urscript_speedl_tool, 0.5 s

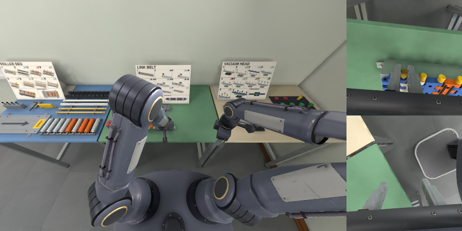R 232 549 275, 0 100 0, -37 0 -93, 67. L -52 678 393, 0 94 33, -100 0 -2, 12. Base. Head 0 53. Camera 740, 0 80 60, 100 0 0

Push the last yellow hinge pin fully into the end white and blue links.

speedl(in_tool([0.000, 0.000, 0.000, 0.00, 0.00, 0.00]), a=5) # right
rq_move(101) # right
speedl(in_tool([-0.014, 0.001, 0.005, 0.00, 0.00, 0.00]), a=5) # left
rq_move(255) # left
set_base([0.000, 0.000, 0.000])
set_head([0.00, 0.00])
